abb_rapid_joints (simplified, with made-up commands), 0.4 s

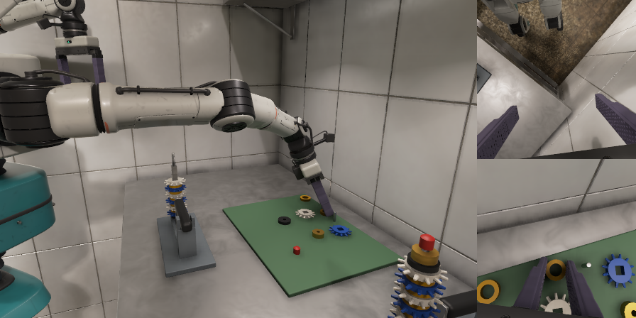R joints 90 47 -120 43 88 -61 -107, 591 -617 877, 14 -40 -91, -94 -34 0, 31. L joints 126 26 -94 87 122 -103 64, 427 107 1200, 0 0 -100, 0 100 0, 128. Torso joints 389. Base. Camera -247 -697 1272, 88 38 -29, 39 -92 -1
T_ROB_R: MoveAbsJ [90.4,46.8,-120.3,42.7,87.8,-60.5,-107.4], v10, fine, tool0;
T_ROB_R: g_MoveTo 31.2;
T_ROB_L: MoveAbsJ [126.0,26.1,-94.2,87.3,122.1,-102.8,63.8], v10, fine, tool0;
T_ROB_L: g_MoveTo 128.0;
Set_torso [389.5];
Set_base [0.0,0.0,0.0];

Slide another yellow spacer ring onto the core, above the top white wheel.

T_ROB_R: MoveAbsJ [93.4,48.6,-120.5,46.9,86.1,-62.6,-105.8], v50, fine, tool0;
T_ROB_R: g_MoveTo 29.1;
T_ROB_L: MoveAbsJ [126.0,26.2,-94.2,87.4,122.1,-102.8,63.8], v10, fine, tool0;
